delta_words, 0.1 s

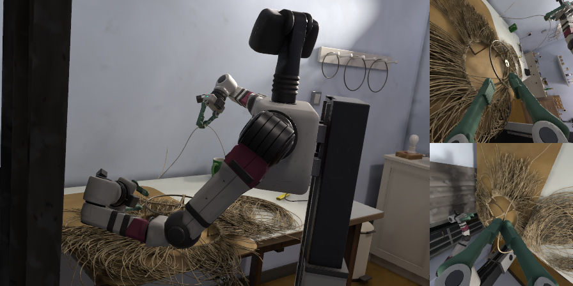R -24 269 1722, -39 76 -51, 66 62 42, 0. L -173 432 1243, 35 36 86, 36 -90 23, 28. Camera 1355, 2 19 98, 99 -11 0

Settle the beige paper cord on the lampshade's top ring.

L right 0
